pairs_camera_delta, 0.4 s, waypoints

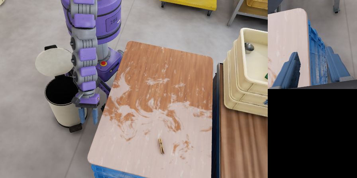R -202 141 999, 0 94 35, -99 -5 13, 48. Base. Camera 1607, 6 -58 -81

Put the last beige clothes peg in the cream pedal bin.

position x=+137 y=+55 z=-40 rotation rx=-3.6 ry=-9.8 rz=-6.8 | base forward=+0 left=+0 turn_left=+0.0
